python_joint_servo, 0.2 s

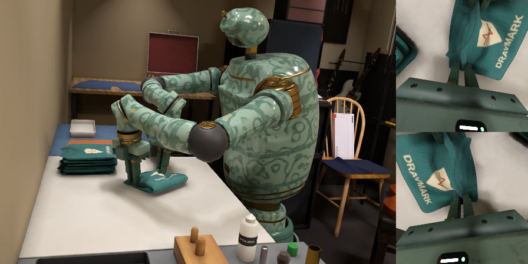R joints 95 2 -94 103 -138 100 32, 409 88 21, 11 12 -99, 63 -77 -2, 8. L joints 85 38 -76 100 124 -116 -42, 500 163 21, -14 -9 -99, -64 77 2, 13. Torso joints 212. Base. Camera 596 1248 443, -24 -94 -24, -97 22 9
right.servo_j([1.666, 0.038, -1.632, 1.804, -2.400, 1.737, 0.565])
right.gripper.move(0.008)
left.servo_j([1.483, 0.669, -1.319, 1.739, 2.165, -2.027, -0.732])
left.gripper.move(0.013)
torso.move(0.212)
base.move(0.000, 0.000, 0.000)

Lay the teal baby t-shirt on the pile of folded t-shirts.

right.servo_j([1.677, 0.029, -1.634, 1.798, -2.395, 1.749, 0.562])
right.gripper.move(0.006)
left.servo_j([1.484, 0.679, -1.314, 1.752, 2.163, -2.023, -0.733])
left.gripper.move(0.009)
base.move(0.000, 0.000, -0.001)
